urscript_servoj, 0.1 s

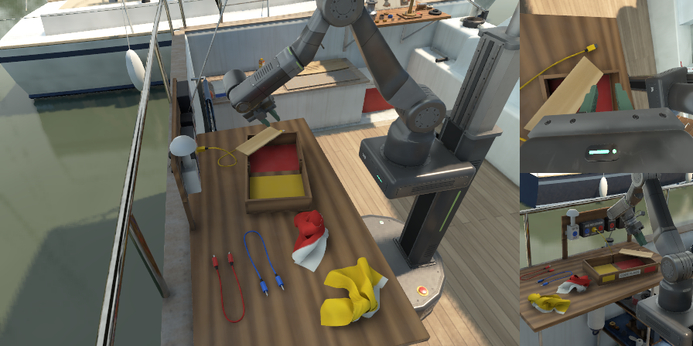R joints 7 48 77 -19 86 94, 496 -185 142, -53 -26 -81, -85 15 51, 32. Torso joints 500. Base. Camera 674 789 765, -9 -74 -66, -98 17 -5
servoj([0.1172, 0.8385, 1.3472, -0.3256, 1.5094, 1.6399])
rq_move(181)
set_torso([0.500])
set_base([0.000, 0.000, 0.0000])

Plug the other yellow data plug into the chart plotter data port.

servoj([0.1848, 0.8338, 1.3560, -0.2865, 1.4505, 1.8181])
